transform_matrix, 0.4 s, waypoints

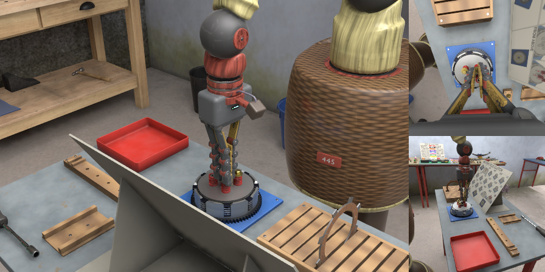R 492 -100 97, 0 0 -100, 97 -25 0, 6. Camera 1154 331 620, -71 -51 -49, -57 82 -3
matrix: 0.250 0.968 -0.003 0.492 0.968 -0.250 -0.002 -0.100 -0.002 -0.002 -1.000 0.097; gripper: 0.006

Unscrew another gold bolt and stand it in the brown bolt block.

matrix: -0.645 0.764 -0.008 0.492 0.764 0.645 0.001 -0.102 0.005 -0.005 -1.000 0.097; gripper: 0.000
